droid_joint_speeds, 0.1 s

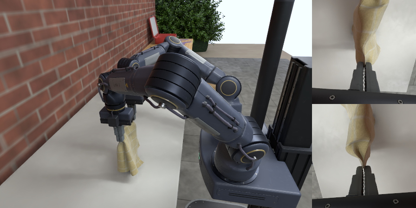R joints 6 57 61 85 -59 84 -25, 477 -1 1001, -1 5 -100, 100 -1 -1, 2. L joints 18 37 45 94 -46 74 -48, 477 153 1002, -1 0 -100, -100 0 1, 3. Torso joints 530. Base. Camera 214 729 1457, 19 -87 -46, -98 -19 -3

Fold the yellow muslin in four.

[0.18, 0.00, 0.09, 0.10, 0.05, -0.23, -0.04, 0.97, 0.00, -0.08, 0.04, -0.02, 0.07, 0.07, -0.03, 0.97, 0.000, 0.000, 0.000, 0.00]
